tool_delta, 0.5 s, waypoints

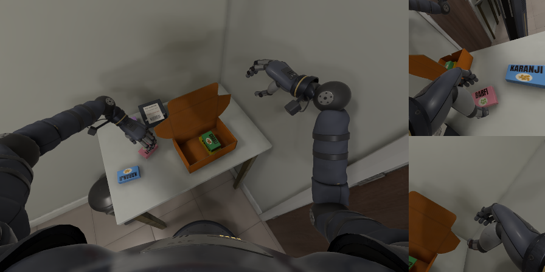R 164 380 447, -41 79 46, -42 -61 67, 50, tips 15 15 124, 21 79 125, 4 79 125, -12 80 122, -27 82 109. L -279 669 378, 4 100 -3, -90 5 43, 72, tips 15 -3 125, 21 -90 125, 4 -90 125, -13 -90 122, -27 -91 109. Base. Head 2 57. Camera 738, 0 84 54, 100 0 0

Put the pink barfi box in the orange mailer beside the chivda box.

R501499499500500500501t500500500i500501500m500500500r500500500 L495499521495499520501t500500500i500500500m500500500r500500500l500499500 B500500500
